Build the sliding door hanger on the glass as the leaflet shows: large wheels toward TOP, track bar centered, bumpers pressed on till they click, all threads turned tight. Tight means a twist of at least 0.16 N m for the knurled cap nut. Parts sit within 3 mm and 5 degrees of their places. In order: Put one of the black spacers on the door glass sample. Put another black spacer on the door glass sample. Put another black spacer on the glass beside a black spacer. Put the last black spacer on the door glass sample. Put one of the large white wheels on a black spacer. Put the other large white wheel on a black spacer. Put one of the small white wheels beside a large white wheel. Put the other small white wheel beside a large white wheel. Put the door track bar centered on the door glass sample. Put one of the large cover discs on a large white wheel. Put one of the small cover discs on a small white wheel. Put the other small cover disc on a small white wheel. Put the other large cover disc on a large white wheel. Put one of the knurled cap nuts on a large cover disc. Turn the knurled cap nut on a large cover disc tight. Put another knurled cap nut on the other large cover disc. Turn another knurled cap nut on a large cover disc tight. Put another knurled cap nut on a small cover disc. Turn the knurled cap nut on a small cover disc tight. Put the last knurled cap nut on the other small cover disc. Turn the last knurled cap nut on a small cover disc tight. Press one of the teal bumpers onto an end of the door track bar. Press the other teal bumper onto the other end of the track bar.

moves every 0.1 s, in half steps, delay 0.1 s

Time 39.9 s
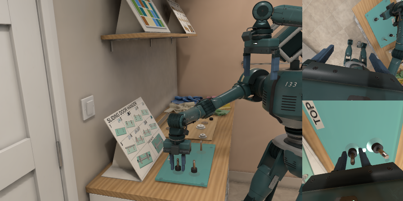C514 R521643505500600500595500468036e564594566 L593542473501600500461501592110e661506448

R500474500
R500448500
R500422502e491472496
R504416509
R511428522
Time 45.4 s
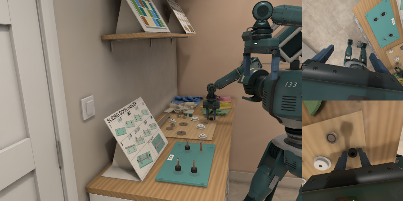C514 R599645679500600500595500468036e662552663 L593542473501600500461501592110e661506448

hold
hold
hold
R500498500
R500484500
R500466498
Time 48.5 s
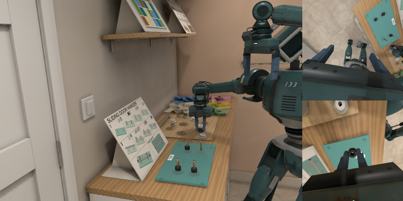C514 R557624564500600500595500468024e568585633 L593542473501600500461501592110e661506448

R491496449
R495498477
R498500492
hold
hold
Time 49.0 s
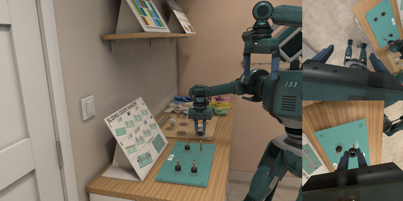C514 R555623554500600500595500468024e565586626 L593542473501600500461501592110e661506448

R501506496
R500512490
R501516485500500498500
R501516485
R500516492
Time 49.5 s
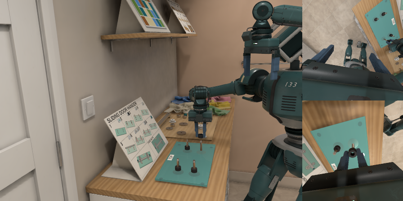C514 R555626552500600500595500468024e565588625 L593542473501600500461501592110e661506448

R500516498
R500516500
R500518500
R500524500
R500532500
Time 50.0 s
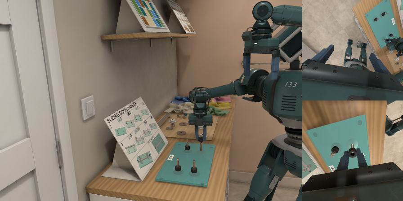C514 R555631552500600500595500468024e565590624 L593542473501600500461501592110e661506448

R500534500
R500534500
R500534500
R500532498
R500522498
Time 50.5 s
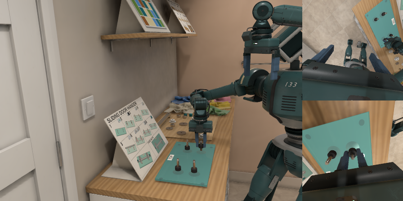C514 R555639552500600500595500468024e566593625 L593542473501600500461501592110e661506448

R500512500
hold
hold
hold
R500500498500500500511
hold
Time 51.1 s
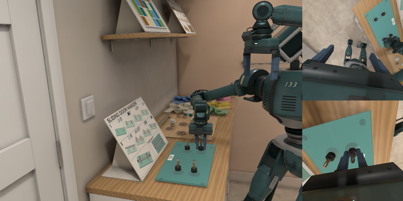C514 R555642552500600500595500468028e567594625 L593542473501600500461501592110e661506448

R500500500
hold
R500490500
R500476500
R500450500
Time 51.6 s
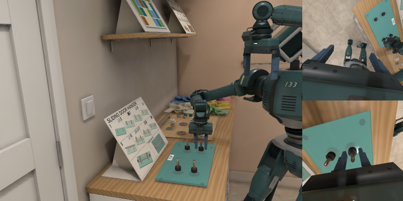C514 R555640551500600500595500468035e566593625 L593542473501600500461501592110e661506448

R500424502
R500420510
R501432526e499466516
R505460554502500500520e516466548
R509484580e537470578
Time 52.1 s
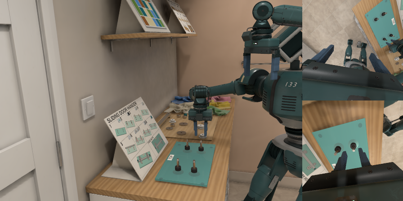C514 R555623555500600500595500468035e565587626 L593542473501600500461501592110e661506448

R510502598e555474595
R510506606
R512506608
R511506608500500500500
R510508608
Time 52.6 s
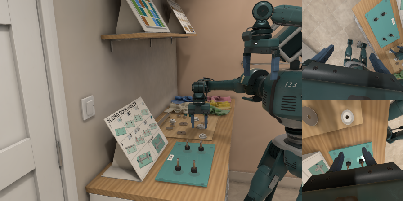C514 R559623584500600500595500468055e585577654 L593542473501600500461501592110e661506448

R510508606
R512506608
R510506608
R510506606
R509506609e594452521
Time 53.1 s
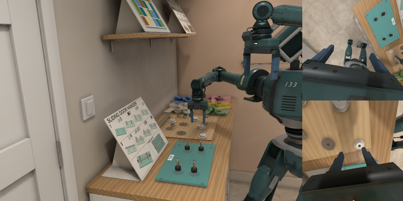C514 R562625610500600500595499468055e608565666 L593542473501600500461501592110e661506448

R510506608e589462514
R510506608500500502500e583466507
R510506606e570474502
R510506606
R509506609
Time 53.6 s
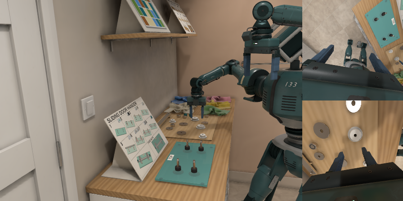C514 R566627638500600500595500468055e630555669 L593542473501600500461501592110e661506448

R510506608502500500500
R510506608
R510506608e526500499
R510506606e518506500
R509506602e508506500
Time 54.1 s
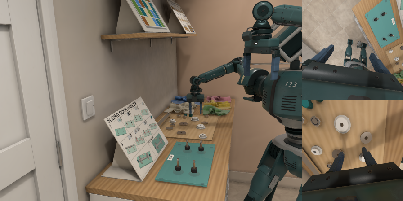C514 R570628669500600500595499468055e641552668 L593542473501600500461501592110e661506448

R508506586e504506501
R505504562
R504502538
R501500516
hold
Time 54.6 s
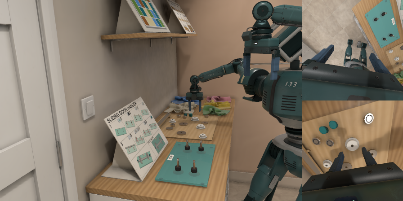C514 R572629683501600500595499468055e642553668 L593542473501600500461501592110e661506448

hold
R498514500
R498530500
R498548498500500502500
R500554498
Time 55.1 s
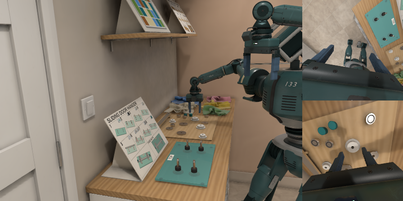C514 R572635684500600500595500468055e640554669 L593542473501600500461501592110e661506448

R500550498
R500538500
R500524500
R500510500
R500504500
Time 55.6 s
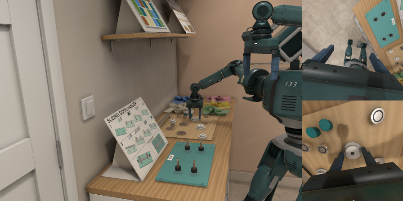C514 R572643683500600500595500468055e638556669 L593542473501600500461501592110e661506448

hold
hold
hold
R500498500500500500479
hold
hold
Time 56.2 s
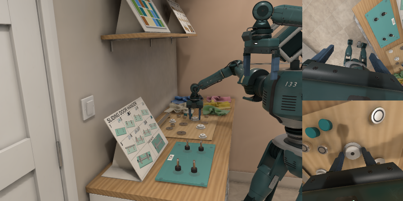C514 R571644683500600500595500468049e637556669 L593542473501600500461501592110e661506448

hold
hold
hold
R500492500
R500474500e512502499
R499454494
